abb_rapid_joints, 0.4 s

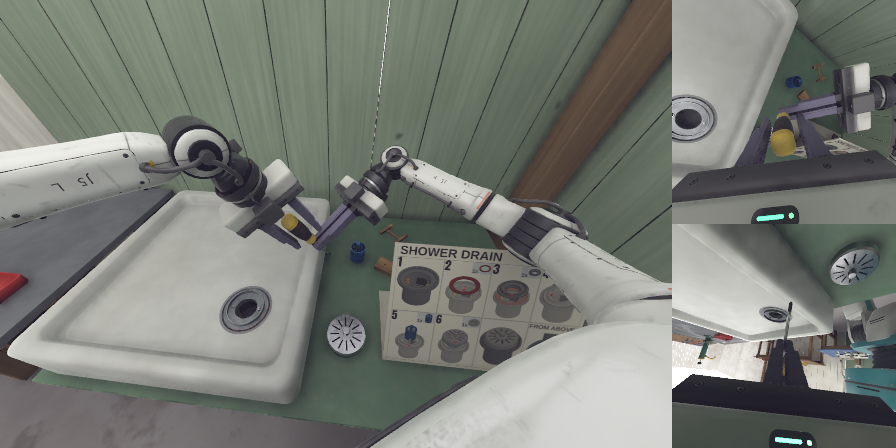R joints 56 47 -52 78 -59 83 100, 490 -145 238, -14 83 -54, -98 -19 -3, 5. L joints 99 13 -94 88 -80 58 78, 483 -117 285, 11 -48 -87, 5 -87 49, 48. Torso joints 386. Base. Head -25 42. Camera 146 -35 621, 68 -31 -67, -42 -91 0
T_ROB_R: MoveAbsJ [55.9,46.6,-51.8,78.1,-59.1,82.8,100.1], vmax, fine, tool0;
T_ROB_R: g_MoveTo 4.9;
T_ROB_L: MoveAbsJ [99.1,12.9,-94.4,87.6,-79.5,58.3,78.1], vmax, fine, tool0;
T_ROB_L: g_MoveTo 48.1;
Set_torso [385.6];
Set_base [0.0,0.0,0.0];
Set_head [-24.6,42.0];

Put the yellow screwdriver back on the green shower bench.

T_ROB_R: MoveAbsJ [55.9,46.7,-51.8,78.2,-59.0,82.7,100.1], vmax, fine, tool0;
T_ROB_R: g_MoveTo 0.0;
T_ROB_L: MoveAbsJ [99.6,13.8,-93.9,88.2,-78.9,58.9,78.0], vmax, fine, tool0;
T_ROB_L: g_MoveTo 57.9;
Set_base [-0.1,0.0,0.0];
Set_head [-24.4,42.0];
